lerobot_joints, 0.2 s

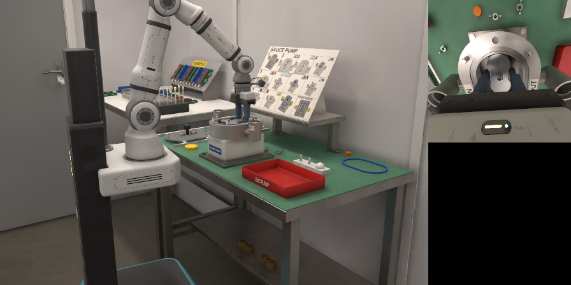R joints 5 9 125 0 46 -13, 453 -33 146, 0 0 -100, 14 -99 0, 41. Torso joints 420. Base. Camera -307 -1525 529, 38 89 -27, 92 -40 -2
{"j1.pos": 4.8, "j2.pos": 9.2, "j3.pos": 124.6, "j4.pos": -0.1, "j5.pos": 46.3, "j6.pos": -12.5, "grip.pos": 38, "t1.pos": 419.5, "forward.pos": 0.0, "left.pos": 0.0, "turn_left.pos": 0.0}

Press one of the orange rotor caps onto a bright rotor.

{"j1.pos": 5.2, "j2.pos": 7.2, "j3.pos": 122.2, "j4.pos": -0.1, "j5.pos": 51.0, "j6.pos": -11.4, "grip.pos": 35, "t1.pos": 419.6, "forward.pos": 0.2, "left.pos": 0.0, "turn_left.pos": 0.0}
